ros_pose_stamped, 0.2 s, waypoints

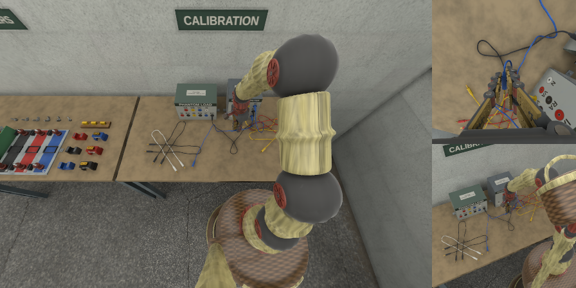R 546 10 136, 2 -5 -100, 93 37 0, 10. Base. Camera 42 186 925, 46 -5 -88, -10 -100 0
pose: {position: {x: 0.5460, y: 0.0098, z: 0.1358}, orientation: {x: 0.562, y: 0.827, z: -0.015, w: 0.020}}
gripper: {position: 0.0102}
base: {forward: 0.0000, left: 0.0000, turn_left: 0.000}

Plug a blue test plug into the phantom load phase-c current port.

pose: {position: {x: 0.5688, y: 0.0574, z: 0.1340}, orientation: {x: 0.431, y: 0.902, z: -0.011, w: 0.021}}
gripper: {position: 0.0000}
base: {forward: 0.0001, left: 0.0000, turn_left: 0.000}
